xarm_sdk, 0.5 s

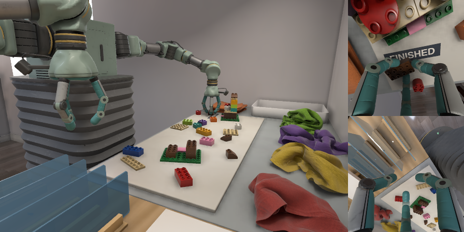R 350 -280 190, 0 -1 -100, -34 94 0, 47, tips 0 -31 146, 28 16 146, -27 16 147. L 368 614 33, 0 -1 -100, 31 -95 1, 32, tips 0 22 146, 22 -12 146, -23 -12 147. Base. Camera 758 -608 317, -45 86 -24, 89 46 0
right.set_servo_cartesian([350.5, -280.1, 190.4, -179.8, -0.2, -160.0])
right.set_gripper_position(281)
right.move_thumb(0.0, -31.3, 146.3)
right.move_index(27.7, 15.8, 146.2)
right.move_middle(-27.2, 15.6, 146.7)
left.set_servo_cartesian([367.7, 613.7, 32.7, 179.7, 0.1, 17.9])
left.set_gripper_position(193)
left.move_thumb(0.0, 22.2, 146.1)
left.move_index(21.7, -11.5, 146.2)
left.move_middle(-22.6, -12.1, 146.6)
base.move(0.0, 0.0, 0.0)

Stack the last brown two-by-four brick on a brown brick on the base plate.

right.set_servo_cartesian([350.6, -280.1, 190.4, -179.8, -0.2, -160.0])
right.set_gripper_position(282)
right.move_thumb(0.0, -31.4, 146.3)
right.move_index(27.1, 15.7, 146.3)
right.move_middle(-26.8, 15.4, 146.3)
left.set_servo_cartesian([368.0, 611.9, 42.6, 179.7, 0.1, 17.9])
left.set_gripper_position(82)
left.move_thumb(0.0, 8.2, 139.1)
left.move_index(1.6, -1.4, 136.2)
left.move_middle(-1.6, -1.1, 135.6)
base.move(0.0, -0.1, 0.0)
